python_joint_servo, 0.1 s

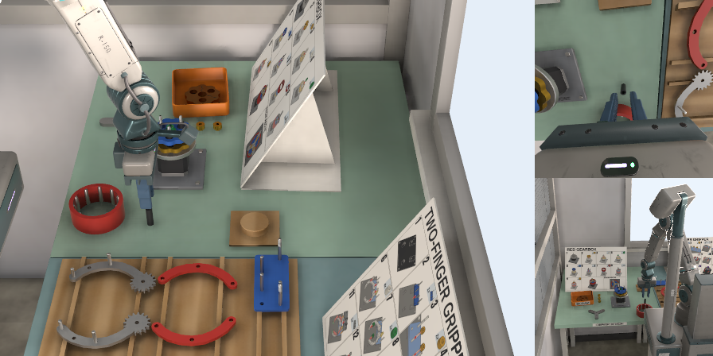R joints -25 30 2 130 -3 19 29, 400 172 61, 1 1 -100, 1 -100 -1, 22. Torso joints 496. Base. Camera 631 -1023 1104, -1 77 -64, 100 1 0
arm.servo_j([-0.428, 0.524, 0.043, 2.269, -0.056, 0.338, 0.506])
arm.gripper.move(0.022)
torso.move(0.496)
base.move(0.000, 0.000, 0.000)

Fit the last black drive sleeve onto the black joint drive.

arm.servo_j([-0.435, 0.530, 0.039, 2.265, -0.058, 0.341, 0.510])
